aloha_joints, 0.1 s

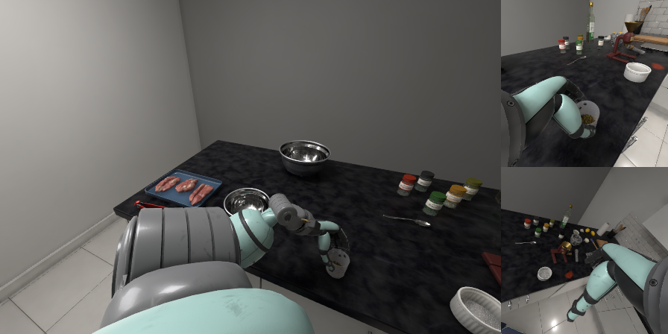R joints 136 17 -85 92 -82 98 -104, 454 10 500, 0 0 -100, 100 0 0, 96, tips 15 -12 123, 21 106 124, 4 106 125, -13 107 122. L joints -16 26 25 134 49 -76 34, 412 321 47, 17 -52 -84, -95 -31 0, 46, tips 15 -16 124, 21 -76 125, 4 -76 125, -12 -71 121. Torso joints 472. Camera 81 85 533, 29 81 -50, 94 -35 -1
[-0.275, 0.452, 0.442, 2.337, 0.848, -1.333, 0.588, 0.48, 0.015, -0.016, 0.124, 0.021, -0.076, 0.125, 0.004, -0.076, 0.125, -0.012, -0.071, 0.121, 2.376, 0.292, -1.475, 1.600, -1.426, 1.706, -1.818, 1.00, 0.015, -0.012, 0.123, 0.021, 0.106, 0.124, 0.004, 0.106, 0.125, -0.013, 0.107, 0.122, 0.472]

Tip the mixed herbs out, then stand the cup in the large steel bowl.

[-0.260, 0.468, 0.453, 2.355, 0.862, -1.362, 0.611, 0.32, 0.015, -0.027, 0.123, 0.021, -0.070, 0.124, 0.004, -0.071, 0.124, -0.012, -0.070, 0.122, 2.376, 0.292, -1.475, 1.600, -1.426, 1.706, -1.818, 1.00, 0.015, -0.012, 0.123, 0.021, 0.106, 0.124, 0.004, 0.106, 0.125, -0.013, 0.107, 0.122, 0.472]
